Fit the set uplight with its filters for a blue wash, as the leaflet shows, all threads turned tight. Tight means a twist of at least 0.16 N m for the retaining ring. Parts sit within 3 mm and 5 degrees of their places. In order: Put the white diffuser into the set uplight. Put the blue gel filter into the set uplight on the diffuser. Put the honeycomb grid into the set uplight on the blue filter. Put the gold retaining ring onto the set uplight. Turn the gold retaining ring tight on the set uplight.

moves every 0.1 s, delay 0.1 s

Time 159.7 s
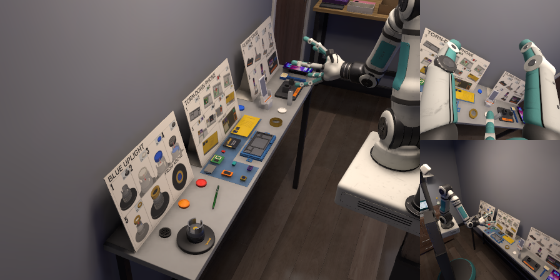C536 R591690638420509559559533574158t500410647i585472647m553573647r447573647l415472647e642600544

hold
Ri502499499l498499499
Ri510497495l490497495
Ri519494489l481494489
Ri518494489l482494489
Ri516495489l484495489
Ri512496491l488496491
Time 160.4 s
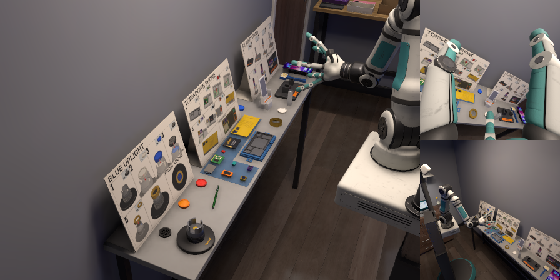C536 R591690638420509559559533574158t500410647i603466637m553573647r447573647l397466637e642600544

Ri507498494l493498494
Ri504499496l496499496
hold
B503498500
B512494500
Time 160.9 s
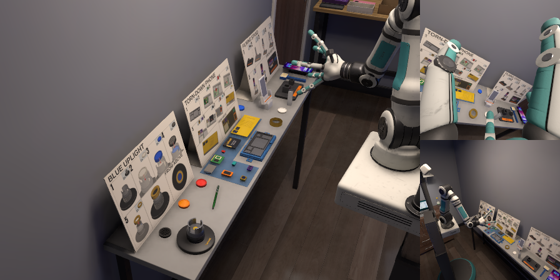C536 R591690638420509559559533574158t500410647i612464629m553573647r447573647l388464629e642600544

R500500501 B523489500
B533484500
B541480500
B546478500
B547477500
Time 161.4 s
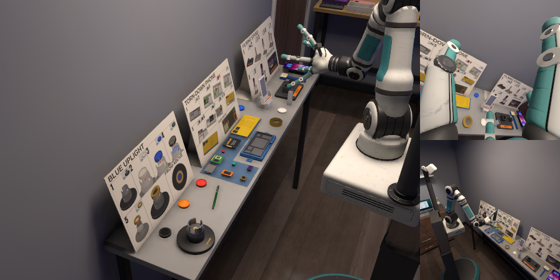C536 R581690653420509559559533574158t500410647i613464629m553573647r447573647l387464629e633600557

B545478500
B541480500
B534484500
B524489500
B513494500
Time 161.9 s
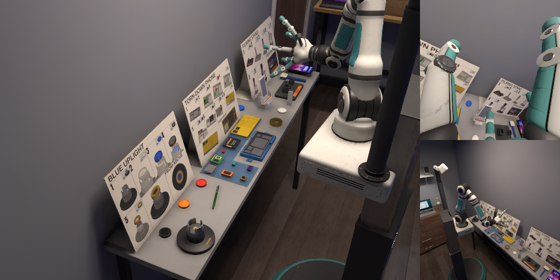C536 R568691675420510559559533574158t500410647i613464629m553573647r447573647l387464629e620600579

hold
hold
hold
hold
hold
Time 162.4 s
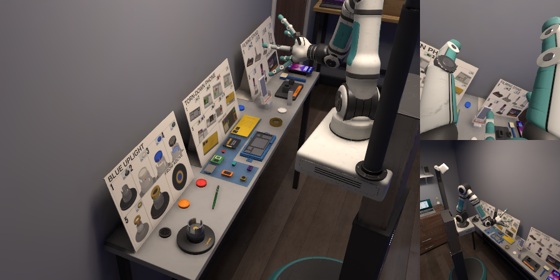C536 R568690676420509559559533574158t500410647i613464629m553573647r447573647l387464629e618600582

hold
hold
hold
R497500500500498500500t500504500m498497500r502497500
R494503499500495499500t500507500m496494500r504494500
R492513497495493496500t500510500m494492500r506492500
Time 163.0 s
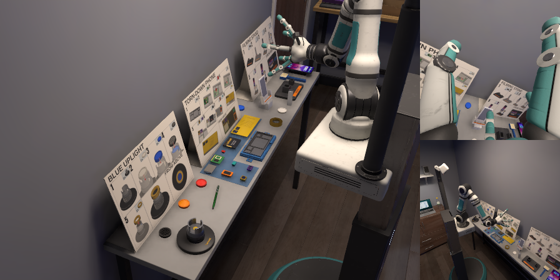C536 R566691676419510557557533575158t500412647i613464629m552571647r448571647l387464629e618600583

R492523493490493493500t500510500m494492500r506492500
R495529490488493492500t500509500m494492500r506492500
R498531489487493490500t500507500m494492500r506492500
R501532489487494489500t500505500m494491500r506491500
R504532488487495488500t500505500m494491500r506491500
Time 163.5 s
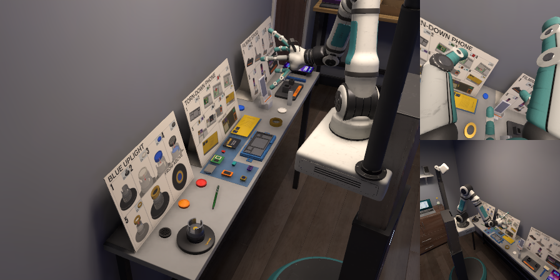C536 R563706672415532542552540575129t500427647i613464629m542558647r458558647l387464629e618602587

R508532488487497487500t500506500m494491500r506491500
R510531489488497486500t500507500m493491500r507491500
R513530490488498486500t500508500m493491500r507491500
R517530492489499485500t500508500m493491500r507491500
R520528494491500484500t500508500m493491500r507491500
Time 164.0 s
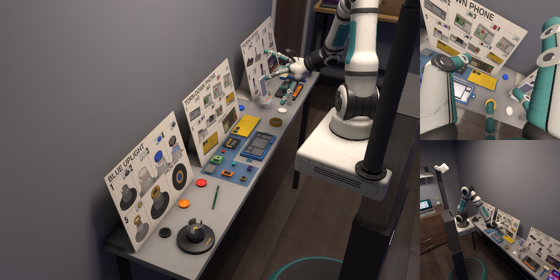C536 R569724665425560527559543568101t500437647i613464629m533545647r467545647l387464629e617603590

R522527496492501483500t500508500m493491498r507491498
R525525498493501482500t500508500m493490494r507490494
R528523501495502482500t500509500m493491491r507491491
R530520505497503482500t500510500m497495494r503495494
R531518509499504482500t500511496m498497495r502497495
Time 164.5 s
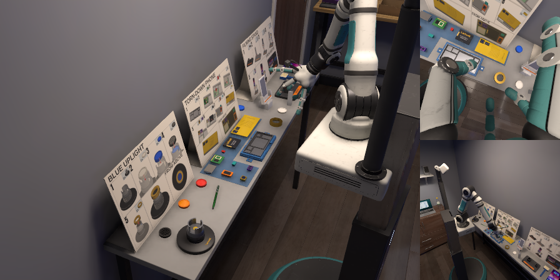C536 R583739664449584519573530562068t500449647i613464629m522531640r478531640l387464629e617604593

R532514514502504482500t500512492
R532510518504504482500t500506496m499499499r501499499
R531506523507505483500t500506501i499500502m496495498r504495498l501500502
R529502528510505484500t500501498i500500501m501500500r500500501l499500500
R526498532512503486500t500503497m500499500r500499500l500500501
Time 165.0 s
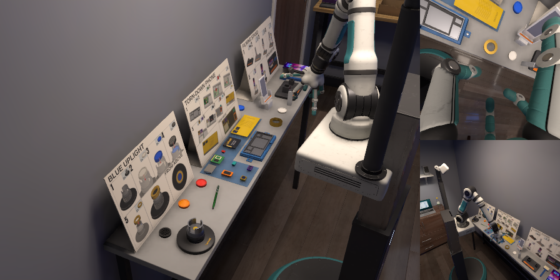C536 R602746675479593529583501556054t500462643i613463629m519527637r480527637l387463629e617605596

R522495535513502488500t500505495i497501503m499498499r501498499l504501503
R517491538515501490500t500501497i499500500m501502501r499502500l501500500
R511489538516500492500t500499498i501500499
R504489533514499495500l497499498
R499491527511497497500i503499497l499500499
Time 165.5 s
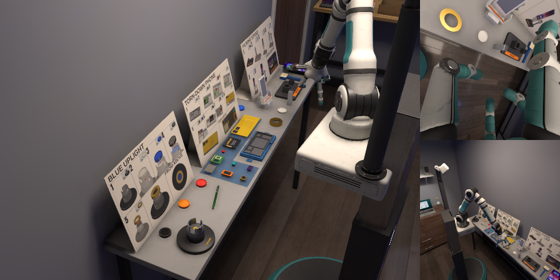C536 R611742696497585553581471551054t500465637i610464632m521528637r480528637l389464630e616607600

R497495522508495498500i503499497l499500500
R495501517504494498500
R494508513498493497500i503499497
R494516509493492495500
R494521507489490494500
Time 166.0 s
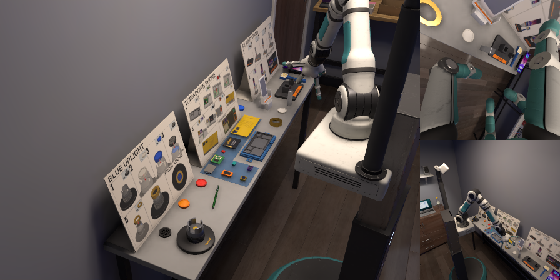C536 R609743707496582557574464557056t500464637i611464631m521529638r479529637l387463629e615611606

R493523505487489494500
R493523504487489494500
R494523503487489494500
R496522502487490494500
R500521501486491493500
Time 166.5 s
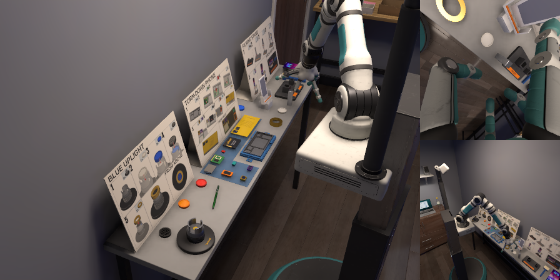C536 R605756709498594534556473578056t500464637i612464630m521529638r479529637l387463629e613620618

R503520500486492492500
R507519500487494490500
R509518500487495489500
R510517501488495489500
R508516502489496489500
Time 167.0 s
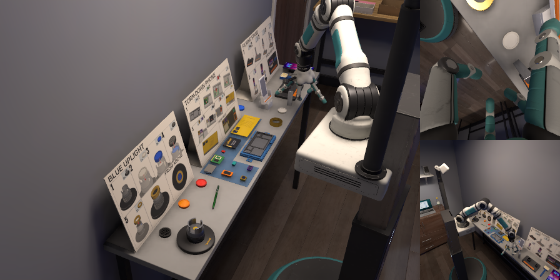C536 R609768709512599509541487590056t500464637i612464630m521529638r479529637l387464629e610633629

R504515503492496491500
R500513504495497493500
R498510503497498496500
R497507502
hold
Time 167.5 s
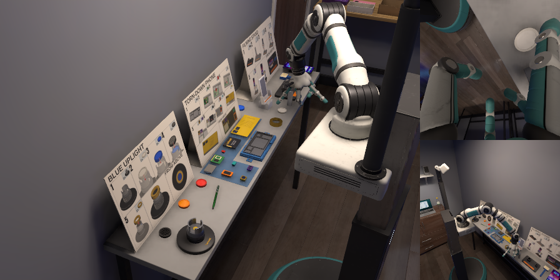C536 R610775711524597498534493594056t500464637i612464630m521529638r479529637l387464629e606646637

hold
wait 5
R500498498
hold
hold
hold
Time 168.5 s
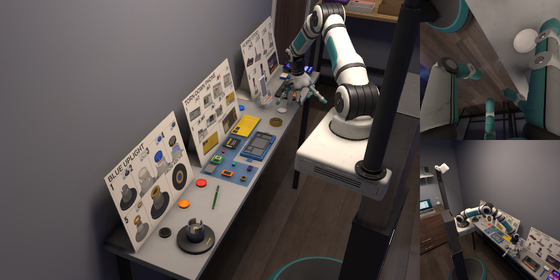C536 R610776711524597499534493594056t500464637i612464630m521529638r479529637l387464629e606647637

R506504499
R512509499
R517513499
R518514499
R512512499501499500500
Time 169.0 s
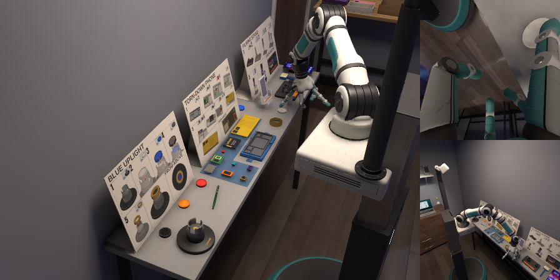C536 R615781711524597498535493594056t500464637i612464630m521529638r479529637l387464629e608649638

R505510499
R501508498
R501506498
R504503493i501499499
R507502487i501500499
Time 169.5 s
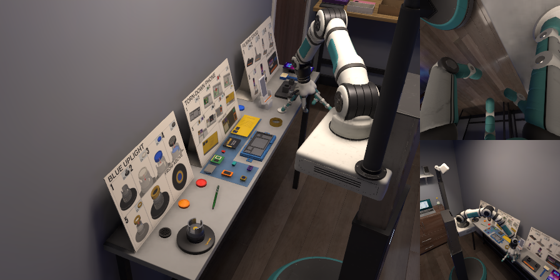C536 R618785711523597500534492594056t500464637i613464629m521529638r479529637l387464629e610652640

R508500484i499500501
R507500484i499500501
R505500489i498499501
hold
hold
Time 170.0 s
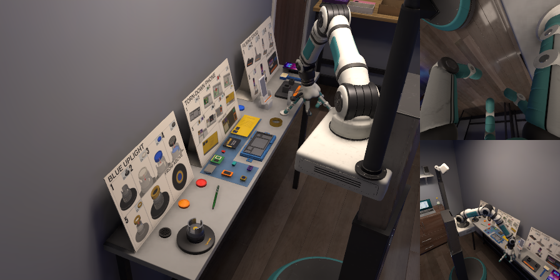C536 R621786705523597500534492594056t500464637i615463627m521529638r479529637l387464629e612648638

Ri497500502
R500498498t500502498m499499498r501498498
R500492498t500502499i498501503m499499499r501499499
R499485498t500504499i497501503m498497499r502497499l502500502
R494481495499499502500t500507497i496502504m496495498r503495498l505501505
R487481490498498506500t500507497i494502505m496495498r504495498l508502507
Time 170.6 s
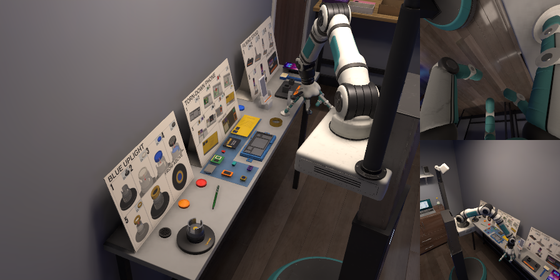C536 R620783705524597499534492594053t500466636i613463629m520528636r480528636l387464629e611646637

R478484487497496511500t500498499i501500499m501502500r499502500l499500498
R470487487498494514500t500497501i502500499m500500498r500500499l496499496
R469492492499494513500t500495501i504499497m502503500r498503500l494498494
R470497497500494510500m501501499l494498494
R470504505502495506500l494498494
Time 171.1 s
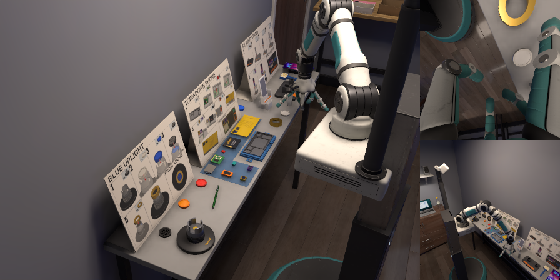C536 R607776700505600497526501596048t500468635i612464630m518526634r482526634l392465633e611638633

R472510512502497503500l496499496
R478513516501499501500l496499496
R485512515501500500500
R491508511
R496505506
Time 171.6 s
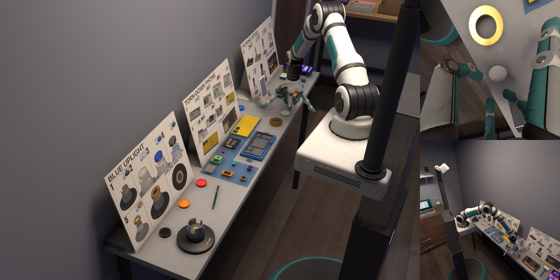C536 R594781707500600499521501598051t500466635i613464629m519527634r481527635l391465632e605646636

R499502502
hold
hold
R501498499
hold
hold
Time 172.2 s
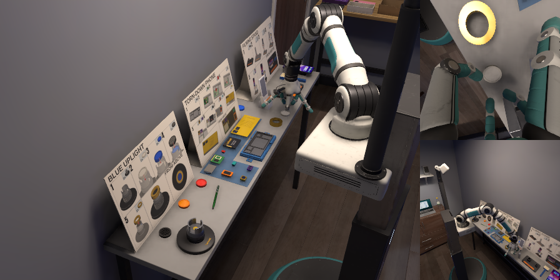C536 R593783709500600500521500598051t500466635i613464629m519527634r481527635l390464632e605648637

hold
R500507499
R500516498
R500520498
R500519499
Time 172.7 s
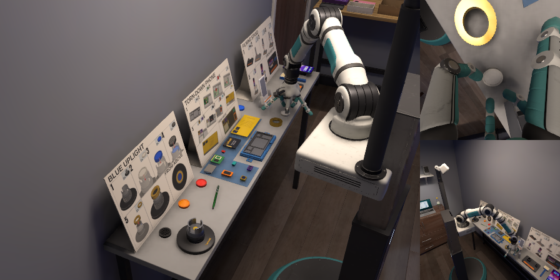C536 R593787709500600499521500598051t500466635i613464629m519527634r481527635l390464632e604651638

R500514499501500501500
R501509498
R501504498
hold
Rr499500501
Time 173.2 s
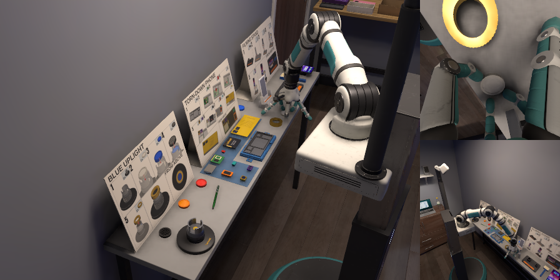C536 R592793709500600500521500598050t500467634i613464629m519527634r481527634l390464632e604655640

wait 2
Rt500504499m498497499r502497499l497499497
Rt500505499m497496499r503496499
hold
Rm497496500r503496500
Rt500498500m499499499r500499499
R501501498t500499500i497501502m499498499l499500499
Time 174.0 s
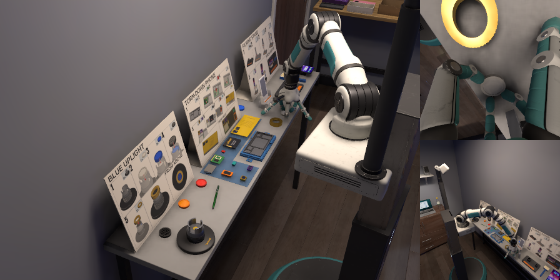C536 R592793709499600500521500598042t500471632i613464629m517524633r484523633l391465632e604655640

Rt500500499i496501504m499498499l501500501
Ri496501504r500499500l502500501
Rr501499500l501500501
hold
Ri498500501m500498500l503501502
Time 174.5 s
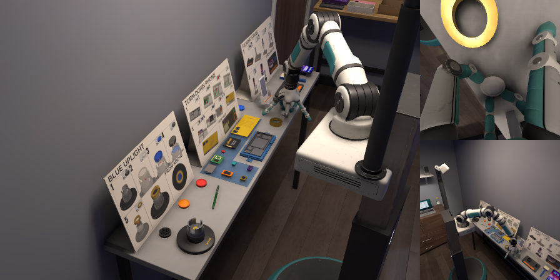C536 R592793709499600500521500598041t500470632i608465634m517523632r484522632l393465634e604655640

R501499498l501501501
R501497498
R501492498500500499500l502501501
R500484498i501500499l501500501
R497476497502501500500l502500501
